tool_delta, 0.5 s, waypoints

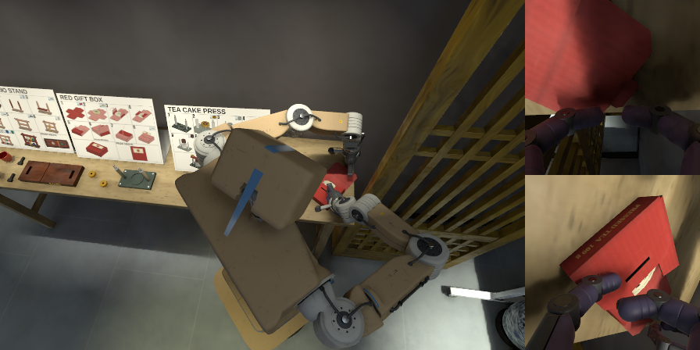R 205 1103 489, -10 83 54, -16 -55 82, 0, tips 0 0 146, 0 12 108. L 316 1131 640, 17 98 -6, 16 4 99, 15, tips 0 16 130, 0 -15 131. Base. Camera 1148, -5 88 48, 100 5 0

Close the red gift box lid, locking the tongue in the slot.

R500497503501500500507t500489505i500501501 L498509509507500499500t500500500i500500500 B500500500
